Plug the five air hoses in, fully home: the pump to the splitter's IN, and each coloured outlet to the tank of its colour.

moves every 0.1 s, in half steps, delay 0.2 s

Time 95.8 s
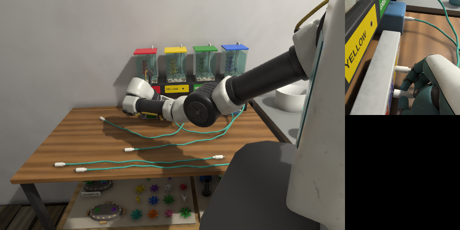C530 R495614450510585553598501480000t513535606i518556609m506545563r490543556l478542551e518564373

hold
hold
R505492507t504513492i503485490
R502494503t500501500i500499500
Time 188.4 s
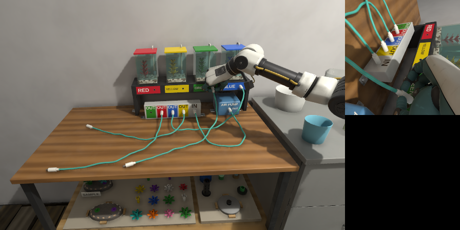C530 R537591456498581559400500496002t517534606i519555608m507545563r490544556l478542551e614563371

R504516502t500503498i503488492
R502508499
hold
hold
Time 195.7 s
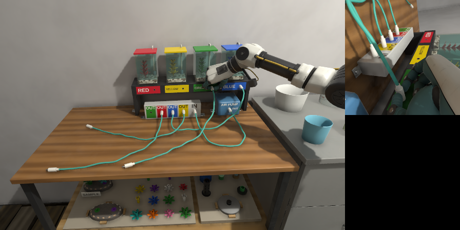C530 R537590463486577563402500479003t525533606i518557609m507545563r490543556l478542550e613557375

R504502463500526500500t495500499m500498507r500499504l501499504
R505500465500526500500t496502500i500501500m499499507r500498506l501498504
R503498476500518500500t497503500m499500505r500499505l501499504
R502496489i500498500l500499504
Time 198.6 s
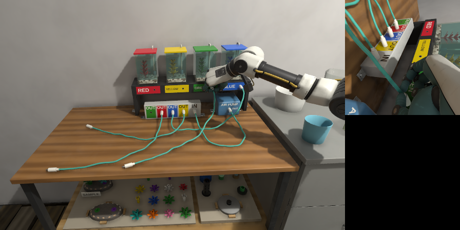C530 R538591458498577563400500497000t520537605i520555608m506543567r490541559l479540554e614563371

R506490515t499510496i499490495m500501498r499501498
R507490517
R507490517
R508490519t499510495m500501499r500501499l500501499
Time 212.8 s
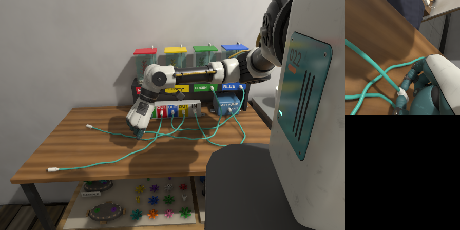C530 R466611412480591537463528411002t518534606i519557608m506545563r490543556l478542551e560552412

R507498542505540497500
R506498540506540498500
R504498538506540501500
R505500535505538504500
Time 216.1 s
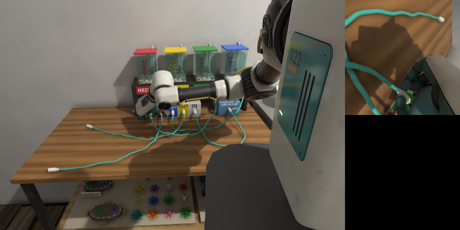C530 R471615448516578560404526492002t518534607i518557608m506545563r490543556l478542551e563563404

hold
Rt501511494i502490494
Rt501513493i503488493
Rt501515491i503486491
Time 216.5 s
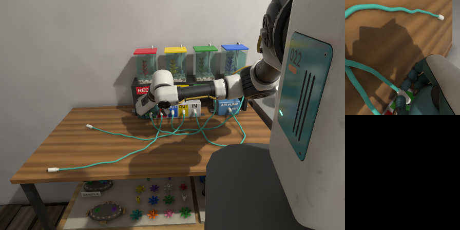C530 R471614449516578560404526492003t518534607i518557608m506545563r490543556l478542551e563563405

Rt502522486i504481486
Rt503526482i505478482
R500496500i505477482
R499498503t503526482
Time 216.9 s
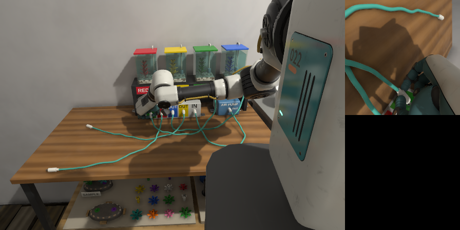C530 R471614449516578560404526492002t518534607i519557608m506545563r490543556l478542551e563562405

R499496506
R498492504
R498488501
R498488501
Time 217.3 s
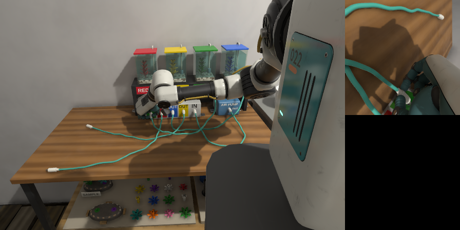C530 R471614449516578560404526492002t519534607i519557607m506545563r490543556l478542551e563563405

R498488504501498502500
R499488506501492502500
R501490509502488499500
R501492512502486499500
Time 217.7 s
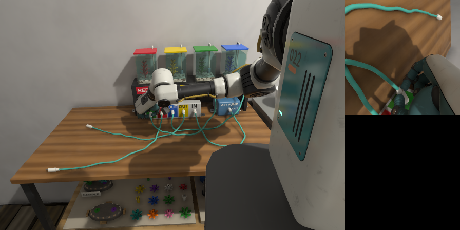C530 R470613449515579560404526491002t521535607i519557607m506545563r490543556l478542551e563561405

R499494513501486502500
R500492514501486502500
R500494514500486500500t498526480i505477482
R500492514502486499500
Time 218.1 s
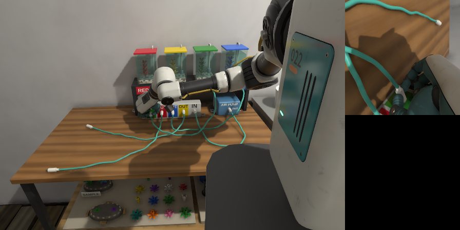C530 R470613450509579561405525482002t523535607i519557607m506545563r490543556l478542551e564556408

R499494513503488501500
hold
hold
hold
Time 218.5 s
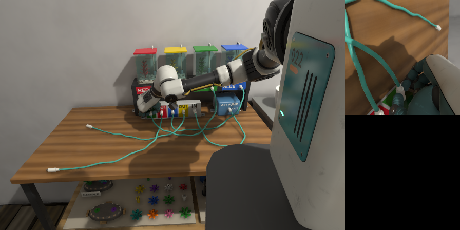C530 R470612452504578562407525474001t523535607i519557607m506545563r490543556l478542551e566550412

hold
R499496506t497514492i503487492
R499496503t500501500i500499500
R498496501t500498500i500502500
R499498496502502499500t500495500i500504500
R500502486503512501500t498494500i499506500m500499503r500499502l500499501
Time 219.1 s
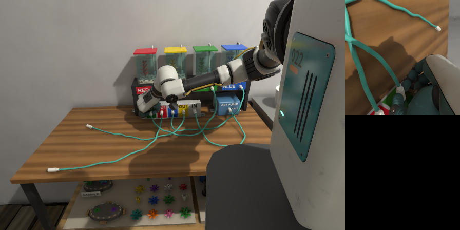C530 R470612452504578562407525474001t524535607i518557608m506545563r490543556l478542551e566550412

R499504474506524501500t496496500i499505500m500499506r500500504l501498505
R500504468508532502500t495499500r500499505l500499503
R498504470508532502500m500500506r500499503l501499505
R500502478506522501500m500500505r500497504l500499504
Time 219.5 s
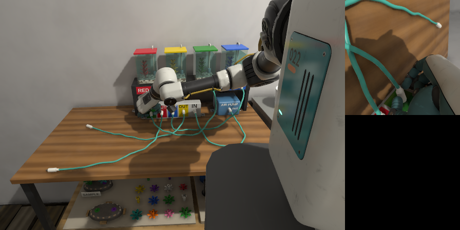C530 R470613450509577563405525482009t522529607i518563608m506544565r490542558l478541553e565556408

Rm500499505
Rm500500502r500498503l500499502
Rt499501499m500500502r500500502l501500501
Rl501500501
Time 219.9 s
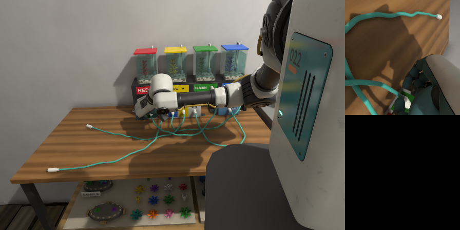C530 R471614446518575564403525498009t518530607i518564608m506544572r490540563l478539558e562568400

Rr500501501
Rr500501501
R501496502
R505496507501498497500r500500501
R507496510t500505500i500495500
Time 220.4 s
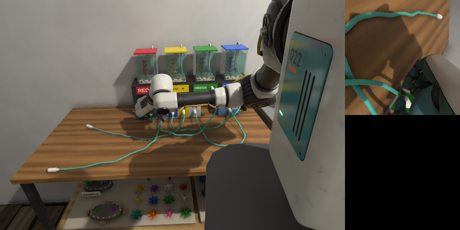C530 R471614446518575564403525498008t517530606i518564608m506544574r490540565l479539559e563568400

R503496505
hold
Ri501495500
Ri501495500
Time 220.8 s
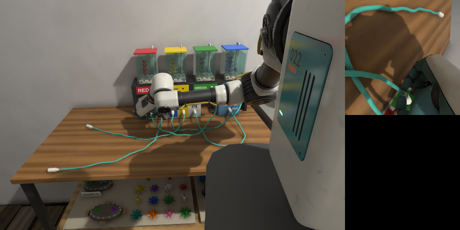C530 R472614448518574564404526497002t517534606i518560608m506544574r490540566l479539559e563566402

Rt500496500i501495500
Rt500500499i500499498
Rt501505497i501497497m500500497r500500498l500500498
Rt501509496i501494495r500500497
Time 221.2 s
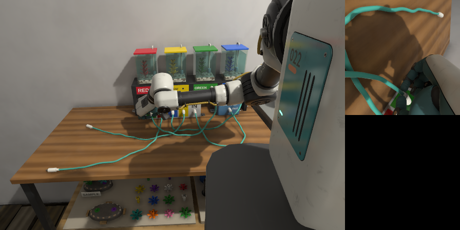C530 R471614447518574564404526497002t517533606i519556608m506544574r490540566l479539559e563566402

Rt501510495i501491495m500500497l501500497
Ri501490495m500500497r500500497
R500496500t501508497m500500497r500500497l501501497
R499496503t501504499i501496499m500500497
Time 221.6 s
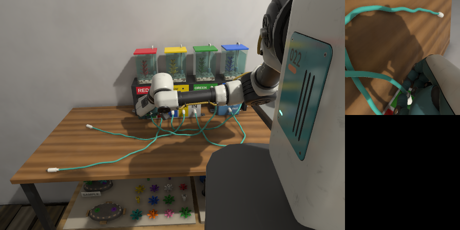C530 R471614447518574564404526497000t518537604i519554606m506544571r490540563l479539557e563566402

R499496506t500502500i500497500m500500497r500500497l500500498
R498496508t501504499i501496499m500500497r500500497l500500498
R498494511t501505498i501495498m500500497l500500498
R499494513t501507497i501494497m500500497r500501498l500501498
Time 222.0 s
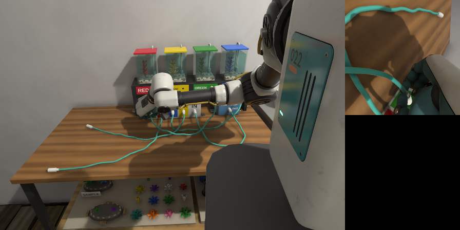C530 R471614448518575564404526497000t518537605i519553606m507544567r490540560l479540554e563566402

R499494516t501508497i501493497
R500494517t501509497i501492497m500501498r500501499l500501499
R501494519r499501499l500501499
R502494518
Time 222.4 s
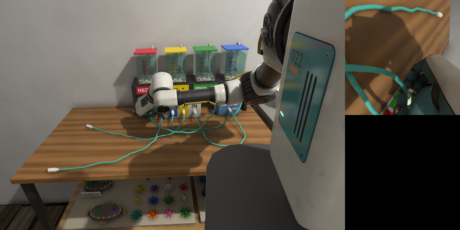C530 R471613448518575564403526497000t519538604i520552605m507544564r491541558l479541552e562566402

R504494519502502499500r499501499
R504494519r500501499
R502496518
R502496518
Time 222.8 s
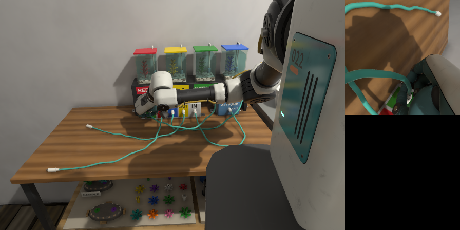C530 R471613449518575564403526497000t520540604i520550604m507545563r490542556l478542551e562565403

hold
hold
hold
hold
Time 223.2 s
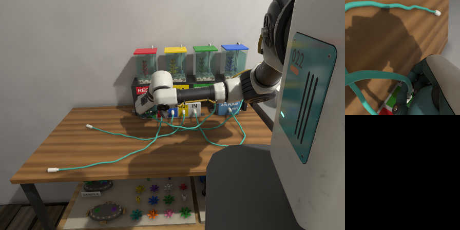C530 R471612449518574564403526497000t520540604i520550605m507545563r490542556l478542551e562565403

Rt499509496i501493497r500501499
hold
hold
Ri501492496
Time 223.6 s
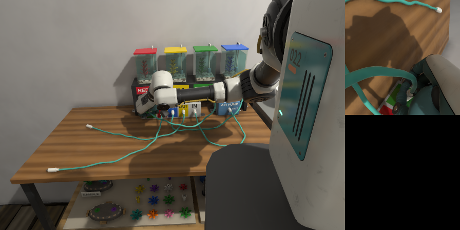C530 R471613451518574564403526497000t520540605i520550606m507545562r490542556l478542551e562565403

R499496498t499507496i500493496m500500501r500500501
R499498488t498501499i500501499m500501503r500499504l501498502
R497500478t498493501i499510502m500499509r500498508l501498506
R497502471t498491502i498513502m500499507r500498505l500499505
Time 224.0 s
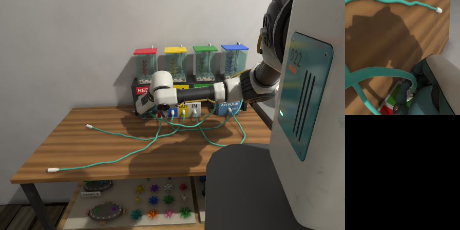C530 R471613451519574564404526498000t520540605i520550606m507545563r490543556l478542551e562565403

R496500473t498491502m500500506l500499503
Rt499495500i498505500m500500505r500500502l500500502
R501500494r500500502
R502498499l500500502
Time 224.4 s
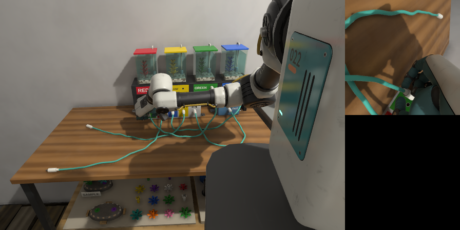C530 R471614446518574564403526498008t517531607i519563608m507544571r490540562l478539556e562568400

Rr500500502l500500502
hold
Rr500500502
hold
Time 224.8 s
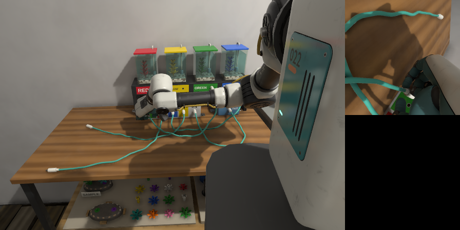C530 R471614446519574564404526498009t517530606i518563608m507544574r490541565l478539559e562568400

hold
hold
hold
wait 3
R499496498t500505500i500495500
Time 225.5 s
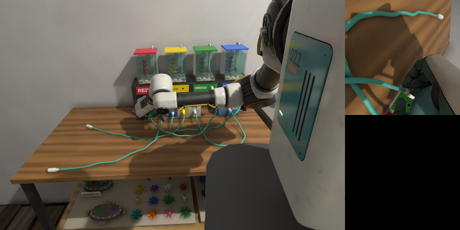C530 R471614446519574564404526498009t517530606i518563608m507544574r490541566l478539559e562568400

R498494501
hold
Ri500495500
Rt500501500i500495500
Rt500499500i500499500
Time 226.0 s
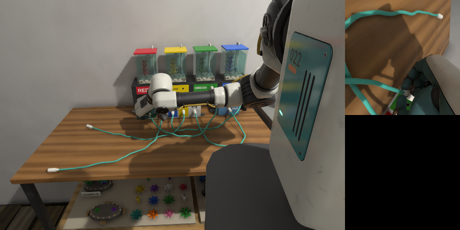C530 R471614446519574564404526498002t517535606i518559608m507544574r490541566l478539559e562568400

Rt501501499i501498498m500500499r500500499
Rt501505497i501495496m500500497r500500497l501500497
Rt501508496i501492495
Rt501509496i502490495m500500497r500500497
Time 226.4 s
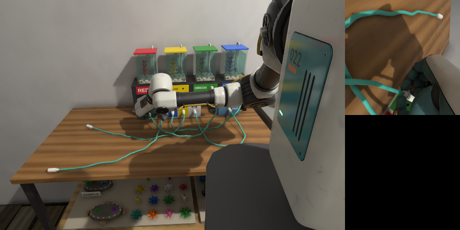C530 R471614446519574564404526498001t518534606i519557608m507544574r490541566l478539559e562568400

Rt501508497m500500497r500500497l501500498
Ri501494498m500500497l500500498
Rt500507497i500495498m500500497r500500497l500500498
Rt501507497i501494498m500500497r500500497l500500498
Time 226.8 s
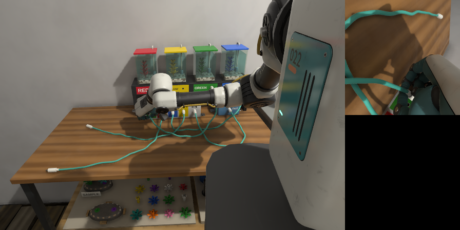C530 R471614446519574564404526498000t518540604i520550605m507544569r490540562l479539556e562568400

R499494488497496499500t501508496i501493497m500500497l500501498
R497488475493490497500t500505498i500495498m500500497r500501497l500501498
R498484465490482492500i497497499m500500497l500501498
R497486463487472492500t501506498i499495498m500501498
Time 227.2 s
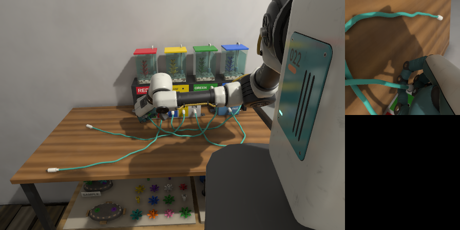C530 R470613444517575563404527494000t517540605i522550606m507544565r491541558l479540553e563567401

R496490469488472494500t502508496i501493496r499501499l500501499
Rt502510495i502492495l500501499
Rt502511494i501491494r499501499
Rr500501499
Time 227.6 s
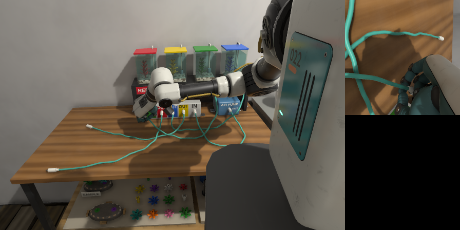C530 R470612439511579561407530478000t517540606i521550607m507545563r490542557l478541551e564561406

Ri502490494r500501499
hold
hold
hold
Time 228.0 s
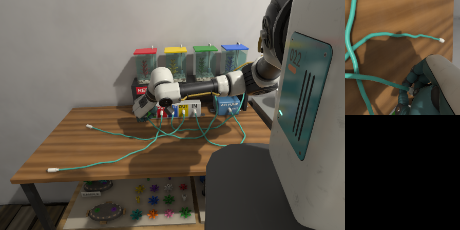C530 R469612439511579560407530477000t516540606i520550607m507545563r490543556l478542551e564560406

hold
R499494484496490498500i502490493
R497490471491480494500
R495490465487470492500
